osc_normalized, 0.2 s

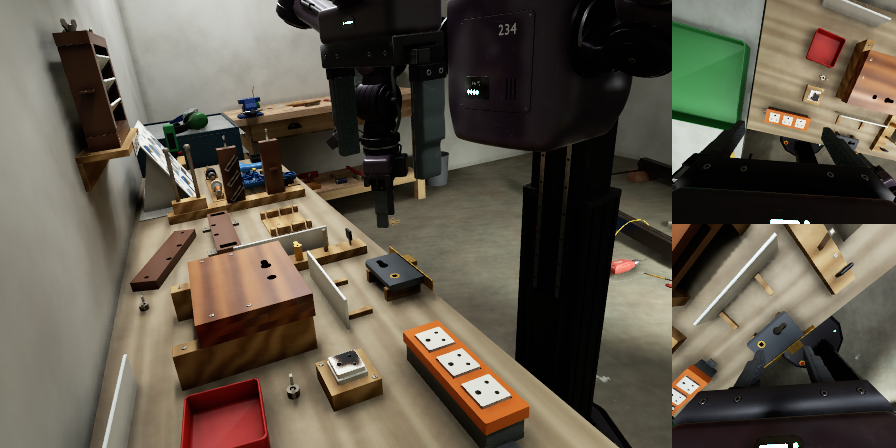R 338 -65 141, 0 0 -100, -71 -71 0, 54. L 556 266 355, 0 0 -100, 0 -100 0, 110. Base. Camera 774 592 445, -42 -83 -37, -87 48 -11

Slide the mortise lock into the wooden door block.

[-0.078, 0.013, -0.099, -0.004, 0.001, 0.224, 0.01, 0.000, 0.000, 0.000, 0.000, 0.000, 0.000, -1.00, 0.000, 0.000, 0.000]
